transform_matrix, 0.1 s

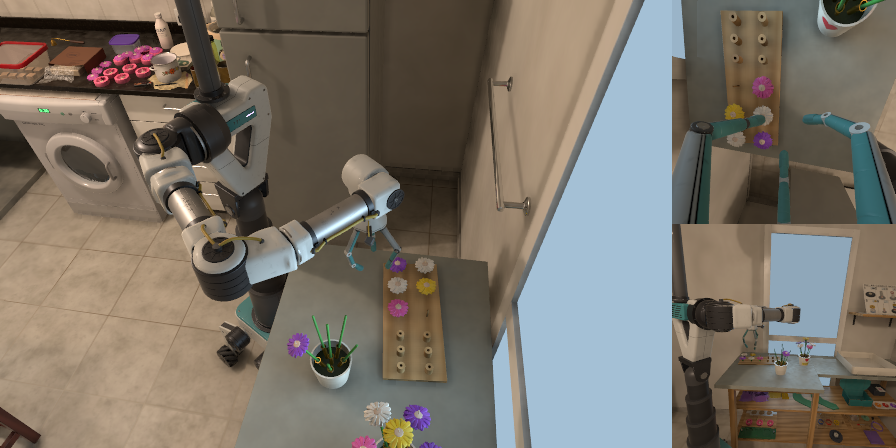R 454 42 179, 6 6 -100, -99 -15 -7, 65, tips 0 -39 199, 34 20 200, -34 19 199. Base. Camera 907 -568 1127, -47 50 -73, 76 65 -5
matrix: 0.158 -0.986 0.062 0.454 -0.986 -0.155 0.056 0.042 -0.046 -0.070 -0.997 0.179; gripper: 0.065; thumb: 0.000 -0.039 0.199; index: 0.034 0.020 0.200; middle: -0.034 0.019 0.199
base: 0.000 0.000 0.000

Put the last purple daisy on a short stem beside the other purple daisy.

matrix: 0.061 -0.998 0.031 0.454 -0.998 -0.060 0.032 0.100 -0.030 -0.033 -0.999 0.150; thumb: 0.000 -0.038 0.199; middle: -0.034 0.020 0.199
